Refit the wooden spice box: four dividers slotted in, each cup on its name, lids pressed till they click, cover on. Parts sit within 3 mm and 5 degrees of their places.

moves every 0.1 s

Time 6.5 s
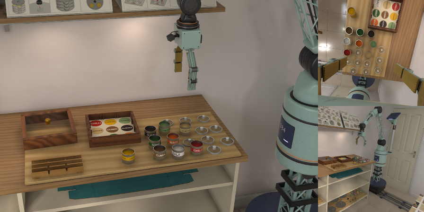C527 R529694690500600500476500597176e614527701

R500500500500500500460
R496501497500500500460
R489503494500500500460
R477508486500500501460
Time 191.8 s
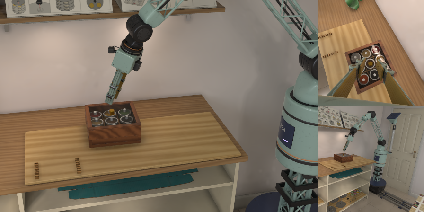C527 R453710686466593511531500595046e570556691

R503473500
R502483500
R501493499
hold
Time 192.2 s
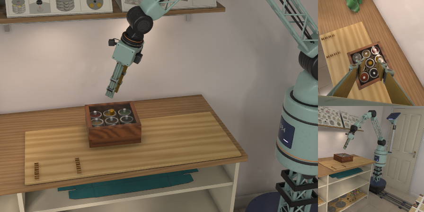C527 R453703686466594511531500595046e574552692

hold
hold
hold
hold
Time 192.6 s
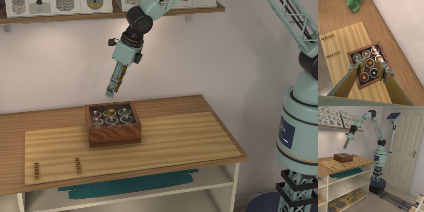C527 R453703686467594511531500595046e574552692

hold
hold
hold
hold
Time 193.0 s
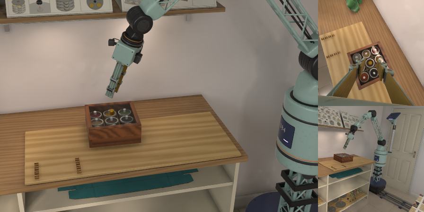C527 R453703686467594511531500595046e574552692

done
